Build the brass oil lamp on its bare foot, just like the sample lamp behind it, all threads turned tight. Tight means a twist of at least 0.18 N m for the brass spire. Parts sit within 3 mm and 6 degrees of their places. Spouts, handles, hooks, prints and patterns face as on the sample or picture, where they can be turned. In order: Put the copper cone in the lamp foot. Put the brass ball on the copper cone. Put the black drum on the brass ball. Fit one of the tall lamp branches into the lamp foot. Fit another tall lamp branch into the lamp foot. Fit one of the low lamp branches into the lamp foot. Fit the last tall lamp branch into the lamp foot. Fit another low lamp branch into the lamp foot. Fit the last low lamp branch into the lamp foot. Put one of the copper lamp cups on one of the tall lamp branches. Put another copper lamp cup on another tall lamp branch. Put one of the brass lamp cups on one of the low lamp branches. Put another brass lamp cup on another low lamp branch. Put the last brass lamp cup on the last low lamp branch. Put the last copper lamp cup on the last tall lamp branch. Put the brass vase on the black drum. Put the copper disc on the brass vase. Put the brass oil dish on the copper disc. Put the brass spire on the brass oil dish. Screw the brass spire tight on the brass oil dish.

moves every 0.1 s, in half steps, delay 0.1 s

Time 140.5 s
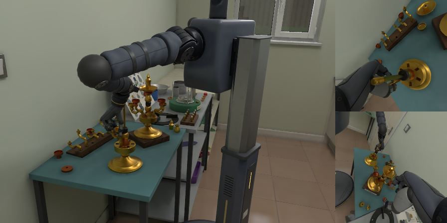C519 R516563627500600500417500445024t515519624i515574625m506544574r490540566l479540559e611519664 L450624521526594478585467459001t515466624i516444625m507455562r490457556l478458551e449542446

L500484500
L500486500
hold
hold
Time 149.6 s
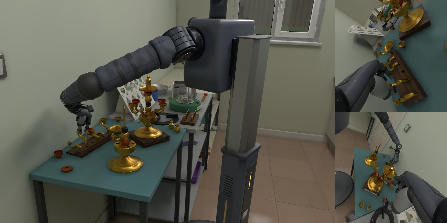C519 R516563627500600500417500445024t515519624i515574625m506544574r490540566l479540559e611519664 L401641563481598502462495408009t515470624i515436625m507457574r490460566l479461560e437562479

L500526500
L502520500
L500510500
hold
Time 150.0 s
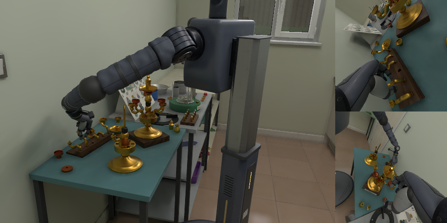C519 R516563627500600500417500445024t515519624i515574625m506544574r490540566l479540559e611519664 L401647562481598502462495408009t515470624i515436625m507457574r490460566l479461560e438565481

L500500500
Lt499498501i500504500
Lt499497501i500505500
Lt500496500i501505500
Lt500494500i500505500
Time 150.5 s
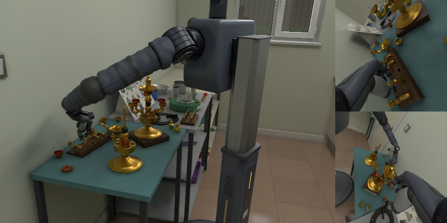C519 R516563627500600500417500445024t515519624i515574625m506544574r490540566l479540559e611519664 L401647563481598502462495408005t515468625i515440625m507456574r490460566l479461560e438565481

Lt500495500i500505500
Lt500499500i500501500
Lt501494498i501506498m500500499r500500499l500500499
Lt501489496i502511496m500500497r500500497l501500497
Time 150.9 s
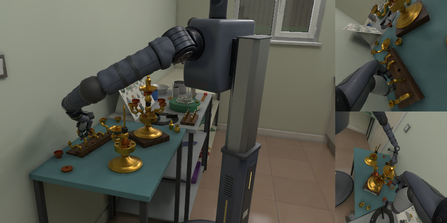C519 R516563627500600500417500445024t515519624i515574625m506544574r490540566l479540559e611519664 L401647563481598502462495408002t515466625i516442626m506456574r490460566l479461560e438565481

Lt502486494i503514494
L500492500t501486495m500500497r500500497l501499497
L500484500t501485495i502515495m500500497r500500497
L500478500m500500497r500500497l500500498e492482494
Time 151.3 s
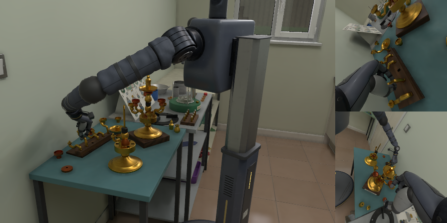C519 R516563627500600500417500445024t515519624i515574625m506544574r490540566l479540559e611519664 L401646562481598502462495408000t515465624i517443625m507456570r490460563l479460556e438564480

L500476500m500500497r500500497l500500498
L500478500
L500482500m500500497r500500497l500499498
L500488500
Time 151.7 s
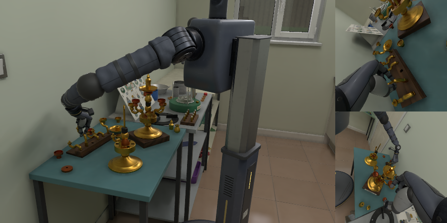C519 R516563627500600500417500445024t515519624i515574625m506544574r490540566l479540559e611519664 L401641563481598502462495408000t515465624i516443626m507456567r491460560l479460554e437561479

Lt502485495m500500497r499499498l500499498
hold
hold
L506488498500502500500m500499498r500499499l500499499
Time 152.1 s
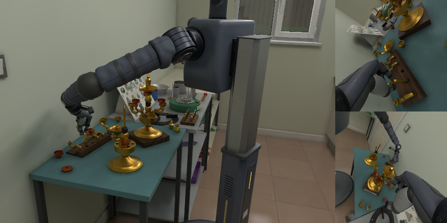C519 R516563627500600500417500445024t515519624i515574625m506544574r490540566l479540559e611519664 L401640563481598502462495408000t515465624i516443626m507456564r490459557l478459552e437561479

L514476494500506500500
L536470484500514502500
L560468475500522502500r500498499
L580466469500528500500
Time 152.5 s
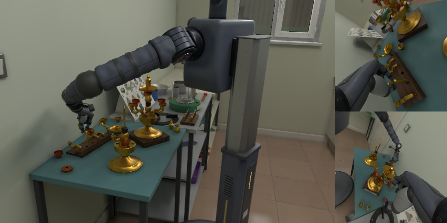C519 R516563627500600500417500445024t515519624i515574625m506544574r490540566l479540559e611519664 L406636560480598504455494411001t515465624i516443626m507455562r490458556l478458551e437557473

L588462467500530500500
L590462465502532500500
L588462463502534500500
L590462463500534500500
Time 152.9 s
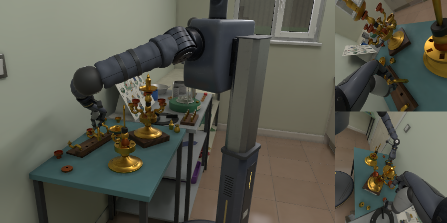C519 R516563627500600500417500445024t515519624i515574625m506544574r490540566l479540559e611519664 L425628553481598509436495423001t515465624i516443626m507455562r490457556l478458551e441551461

L588462465500532500500
L580464469502530500500e510466470
L570470473502526500500
L550486477500518500500
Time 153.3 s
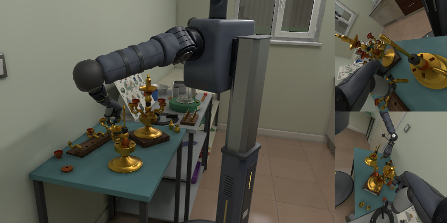C519 R516563627500600500417500445024t515519624i515574625m506544574r490540566l479540559e611519664 L445619546482597515419494442001t515465624i516443626m507455562r490457556l478458551e443544454

L534502478498510498500
L520512482
L510514486
L504510492
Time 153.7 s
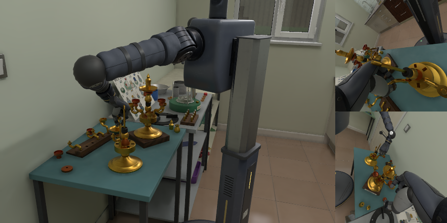C519 R516563627500600500417500445024t515519624i515574625m506544574r490540566l479540559e611519664 L450621542484598515417494445001t515465624i516443626m507455562r490457556l478458551e445543452

hold
hold
hold
L498500500504494496500
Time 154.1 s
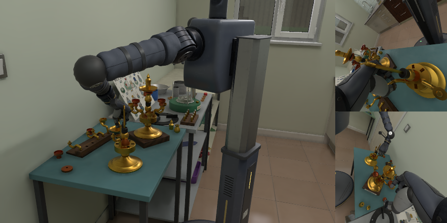C519 R516563627500600500417500445024t515519624i515574625m506544574r490540566l479540559e611519664 L450621542484598515417495445001t515465624i516443626m507455562r490457556l478458551e445543452

L498504498508488492500
hold
L500504498
L500504500
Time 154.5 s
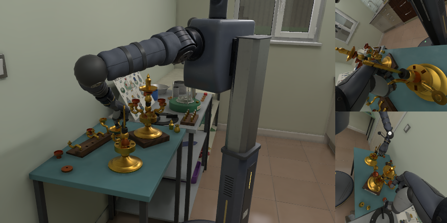C519 R516563627500600500417500445024t515519624i515574625m506544574r490540566l479540559e611519664 L450622541487598518419500441001t515465624i516443626m507455562r490457556l478458551e446543450

L500506500
L500506500
L500506500
hold
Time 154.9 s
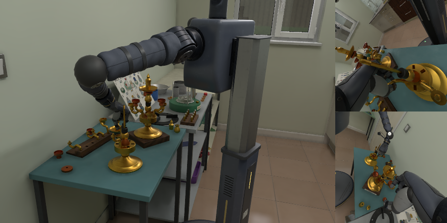C519 R516563627500600500417500445024t515519624i515574625m506544574r490540566l479540559e611519664 L450624541487598517419499441001t515465624i516443626m507455562r490457556l478458551e446543451

hold
hold
L502508500
L502516500
L500518500
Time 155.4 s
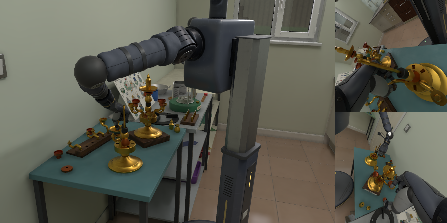C519 R516563627500600500417500445024t515519624i515574625m506544574r490540566l479540559e611519664 L450626541487598517419499441001t515465624i516443626m507455562r490457556l478458551e445544451

L500516500t502489497i502511496
L500510498t501496499i501504499
L500504498t500501500i500499500
Lt500502500i500498500
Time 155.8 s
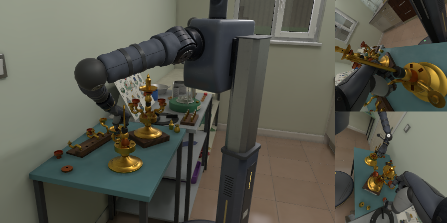C519 R516563627500600500417500445024t515519624i515574625m506544574r490540566l479540559e611519664 L450628541486598518419499441002t515466624i516443626m507455562r490457556l478458551e445545452

Lt500503500i499497500
Lt500504500i499496500
Li499494500m500501505r500502504l500502504
Lm500501504r500501503l500501503
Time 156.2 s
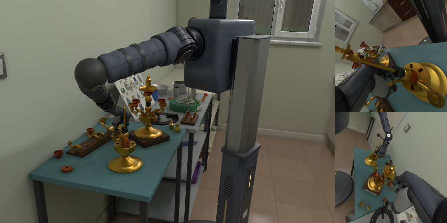C519 R516563627500600500417500445024t515519624i515574625m506544574r490540566l479540559e611519664 L450628541486598517419499441009t515470624i515438626m507456564r490457557l478459552e445545452

Li500498500m500501507r500502506l501502505
Lm500500504r500501504l500500503
L500498502r500500504l500500503
L498488504m499500502r500500502l500500502
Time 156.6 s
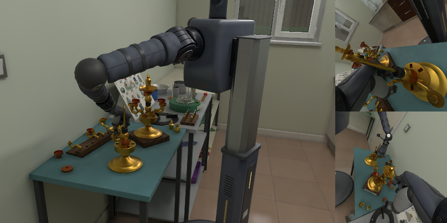C519 R516563627500600500417500445024t515519624i515574625m506544574r490540566l479540559e611519664 L450628541486598517419499441010t515471624i515435626m507456570r490459563l478460557e445545452

L496478504m499500502r500500502
L486474494498494498500m500500502r500500502l501500501
L474476482494488496500m500500502r500500502l501500501
L458482480490484494500m500500502r500501501
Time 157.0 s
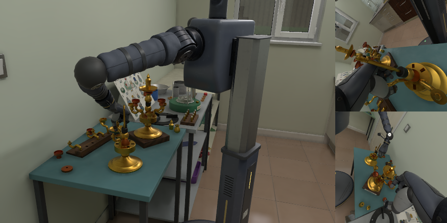C519 R516563627500600500417500445024t515519624i515574625m506544574r490540566l479540559e611519664 L448624541487598516421499438010t515471624i515435626m506456572r490459565l479460558e446542450

L442488485488480494500m500500502r500501501l500501501
L428494497486478494500
L416500507488476494500
L408506519490476494500
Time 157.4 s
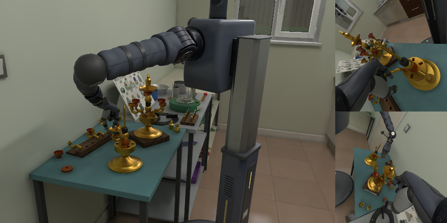C519 R516563627500600500417500445024t515519624i515574625m506544574r490540566l479540559e611519664 L435621538490599505431497428010t515471624i515435626m506457574r490460566l479461559e444543453

L406512527490476494500
L406514535492478494500e469532564
L408516537492478494500e469528570
L408516541494480494500e471530578
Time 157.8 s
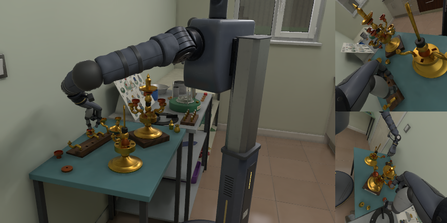C519 R516563627500600500417500445024t515519624i515574625m506544574r490540566l479540559e611519664 L412625545496600497446495416010t515471624i515435626m506457574r490460566l479461559e438550465

L412518541494480496500e475528580
L426522535496484498500
L442528527496488498500
L466532516498492500500
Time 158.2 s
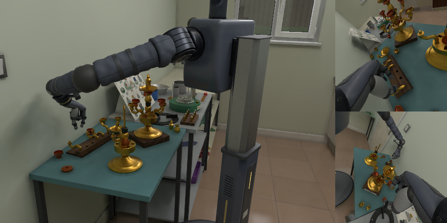C519 R516563627500600500417500445024t515519624i515574625m506544574r490540566l479540559e611519664 L398629552500600493455494411010t515471624i515435626m506457574r490460566l479461559e434556482

L488530506
L498520500
hold
hold
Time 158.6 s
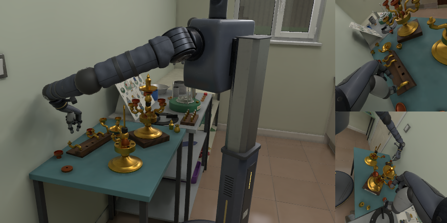C519 R516563627500600500417500445024t515519624i515574625m506544574r490540566l479540559e611519664 L394634553500600493458494410010t515471624i515435626m506457574r490460566l479461559e434558485

hold
L500510500
L500520500498500500500
L502534502
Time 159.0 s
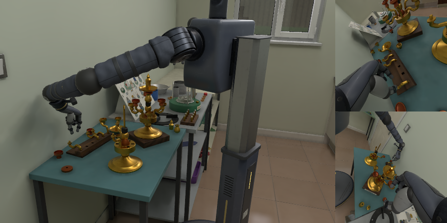C519 R516563627500600500417500445024t515519624i515574625m506544574r490540566l479540559e611519664 L394636553500600492458493410010t515471624i515435626m506457574r490460566l479461559e434559486

L500544500
L500552500
L500552500
L502546500
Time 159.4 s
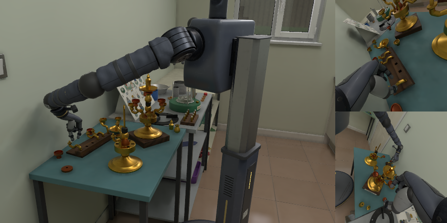C519 R516563627500600500417500445024t515519624i515574625m506544574r490540566l479540559e611519664 L395647553501600492458493410010t515471624i515435626m506457574r490460566l479461559e436565491

L500534500
L500526500
L500520500
L500512500
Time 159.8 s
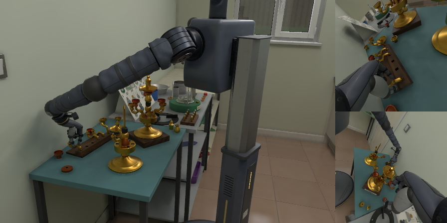C519 R516563627500600500417500445024t515519624i515574625m506544574r490540566l479540559e611519664 L394653553500600492458493410010t515471624i515435626m506457574r490460566l479461559e437568495

L500504500
hold
Lt500496500i500506500
Lt500495500i500507500
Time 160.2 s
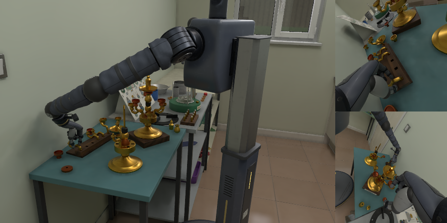C519 R516563627500600500417500445024t515519624i515574625m506544574r490540566l479540559e611519664 L395653553500600492458493410006t515469624i515438626m506457574r490460566l479461559e437568496

Lt501495500i501508499
Lt500495500i501508499
Lt500499500i500502500
Lt501494498i501507498r500500499
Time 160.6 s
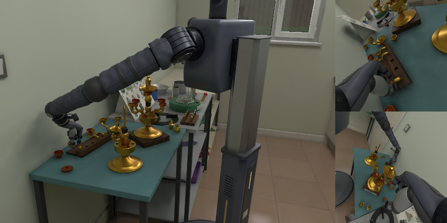C519 R516563627500600500417500445024t515519624i515574625m506544574r490540566l479540559e611519664 L395653553500600492458493410002t515467625i516443626m506457574r490460566l479461559e437568496

Lt501488496i502513495m500500497r500500497l501500497
Lt502484494i503517493
L500498500m500500497r500500497
L500492500t502483495m500500497r500500497l501500497
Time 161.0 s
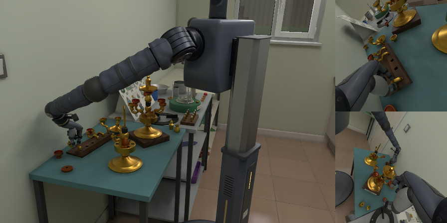C519 R516563627500600500417500445024t515519624i515574625m506544574r490540566l479540559e611519664 L395653553500600492458493410000t515465624i516444626m506456571r490460563l479461556e437568496

L500484500i503516494m500500497r500500497
L500478500m500500497r500500497l500500498e492482486
L500476500m500500497r500500497l500500498
L500478500500498500500
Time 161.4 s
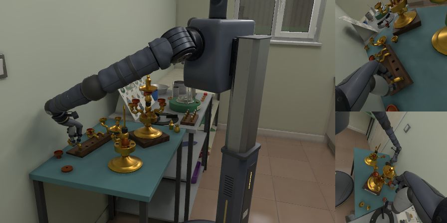C519 R516563627500600500417500445024t515519624i515574625m506544574r490540566l479540559e611519664 L394649553500600492458493410000t515465625i517443626m506456567r491460559l479461553e436565493

L500480500t501485494i502517493m500500497r500499498l500499498
hold
L500496500
Lm500499498r499499499l500499499
